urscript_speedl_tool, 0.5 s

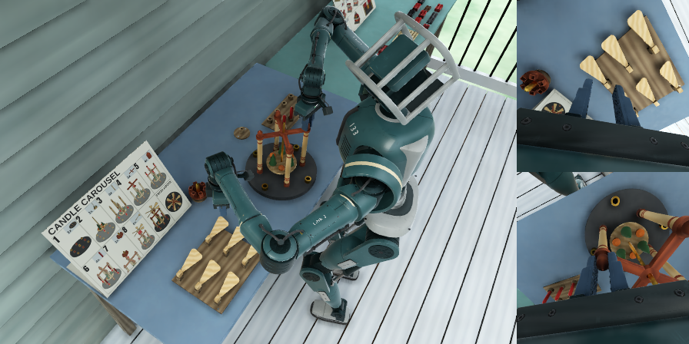R 173 1011 1017, 0 100 0, -67 0 -74, 17. L -109 1065 708, 0 100 0, 5 0 -100, 32. Base. Camera 1249, 0 78 62, 100 0 0

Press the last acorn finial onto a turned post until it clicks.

speedl(in_tool([0.001, 0.000, 0.024, 0.00, 0.00, 0.00]), a=5) # right
rq_move(254) # right
speedl(in_tool([0.000, 0.000, 0.000, 0.00, 0.00, 0.00]), a=5) # left
rq_move(182) # left
set_base([0.000, 0.000, 0.000])
